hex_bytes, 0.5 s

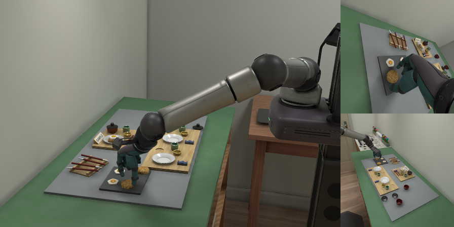R -116 640 1167, 0 100 0, -61 0 80, 34, tips 15 13 125, 15 81 126, 6 43 74, -10 40 67, -22 39 60. Base. Camera 689, 1 34 94, 100 -3 0

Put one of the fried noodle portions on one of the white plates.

80A7FC861800800800A3C800800800800800800800800800800800800800800800800800800
